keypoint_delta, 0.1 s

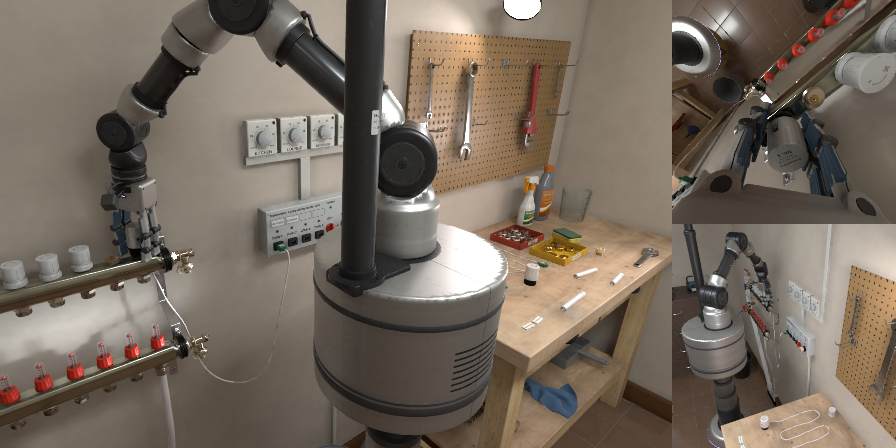R -417 384 850, -9 99 11, -96 -12 27, 46. Camera 689, 1 36 93, 100 -2 0

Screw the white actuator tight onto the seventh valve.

R501500498497500504505501501
